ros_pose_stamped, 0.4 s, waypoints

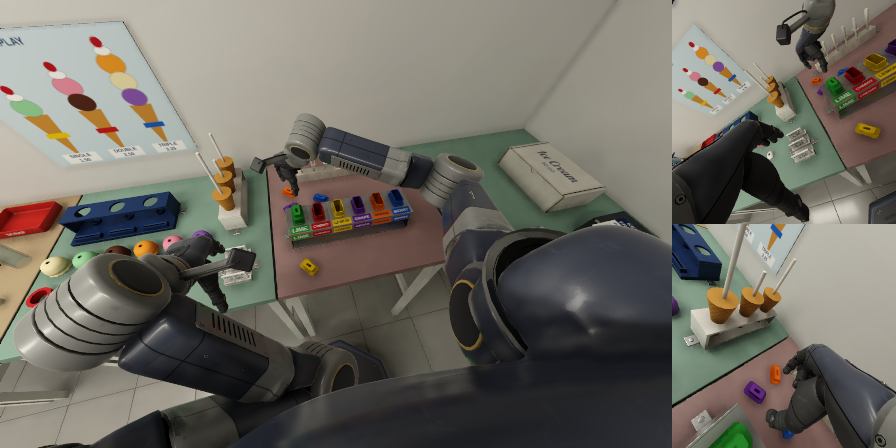R 591 -66 950, -1 1 -100, 96 27 0, 38, tips 15 10 124, 15 83 125, 7 44 74, -10 40 65, -22 39 59. L 327 118 1025, 0 0 -100, -100 0 0, 96, tips 15 12 123, 21 -106 124, 4 -106 125, -13 -107 122, -28 -104 102. Base. Camera 101 -27 1421, 54 -21 -82, -36 -93 0
right_pose: {position: {x: 0.5908, y: -0.0656, z: 0.9501}, orientation: {x: -0.606, y: -0.796, z: -0.002, w: 0.006}}
right_gripper: {position: 0.0385}
right_thumb: {thumb_x: 0.0150, thumb_y: 0.0099, thumb_z: 0.1242}
right_index: {index_x: 0.0146, index_y: 0.0827, index_z: 0.1253}
right_middle: {middle_x: 0.0066, middle_y: 0.0440, middle_z: 0.0736}
right_ring: {ring_x: -0.0097, ring_y: 0.0404, ring_z: 0.0652}
right_little: {little_x: -0.0215, little_y: 0.0394, little_z: 0.0587}
left_pose: {position: {x: 0.3274, y: 0.1175, z: 1.0246}, orientation: {x: -0.707, y: 0.707, z: 0.001, w: 0.000}}
left_gripper: {position: 0.0960}
left_thumb: {thumb_x: 0.0150, thumb_y: 0.0120, thumb_z: 0.1231}
left_index: {index_x: 0.0211, index_y: -0.1057, index_z: 0.1242}
left_middle: {middle_x: 0.0040, middle_y: -0.1062, middle_z: 0.1253}
left_ring: {ring_x: -0.0126, ring_y: -0.1069, ring_z: 0.1215}
left_little: {little_x: -0.0282, little_y: -0.1044, little_z: 0.1022}
base: {forward: 0.0000, left: 0.0000, turn_left: 0.000}

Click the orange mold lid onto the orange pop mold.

right_pose: {position: {x: 0.6780, y: -0.0672, z: 0.8759}, orientation: {x: -0.434, y: -0.901, z: 0.002, w: -0.002}}
right_gripper: {position: 0.0382}
right_thumb: {thumb_x: 0.0150, thumb_y: 0.0097, thumb_z: 0.1242}
right_index: {index_x: 0.0146, index_y: 0.0829, index_z: 0.1253}
right_middle: {middle_x: 0.0058, middle_y: 0.0439, middle_z: 0.0731}
right_ring: {ring_x: -0.0097, ring_y: 0.0404, ring_z: 0.0657}
right_little: {little_x: -0.0213, little_y: 0.0395, little_z: 0.0588}
left_pose: {position: {x: 0.3275, y: 0.1177, z: 1.0245}, orientation: {x: -0.707, y: 0.707, z: 0.002, w: 0.000}}
base: {forward: 0.0001, left: 0.0000, turn_left: 0.000}
